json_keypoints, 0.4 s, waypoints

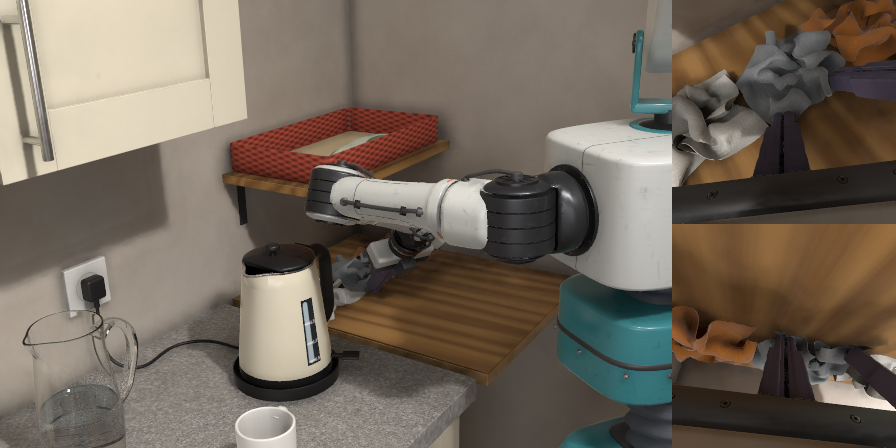R 728 112 18, 52 50 -69, -70 72 -1, 2. L 661 190 18, 67 11 -74, 16 -99 0, 2. Base. Camera -736 741 672, 90 -30 -33, -33 -94 -4
{"right": {"points": [665.4, 52.4, 101.2, 735.4, 104.7, 18.1, 720.2, 120.3, 18.0]}, "left": {"points": [580.8, 176.8, 106.5, 662.7, 179.0, 18.1, 659.2, 200.5, 18.1]}, "base": [0.0, 0.0, 0.000]}

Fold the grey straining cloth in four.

{"right": {"points": [654.2, 43.3, 112.2, 724.3, 94.8, 28.7, 707.8, 111.8, 28.7]}, "left": {"points": [565.5, 170.5, 117.5, 646.3, 173.4, 28.3, 643.1, 193.2, 28.3]}, "base": [0.1, 0.0, 0.000]}
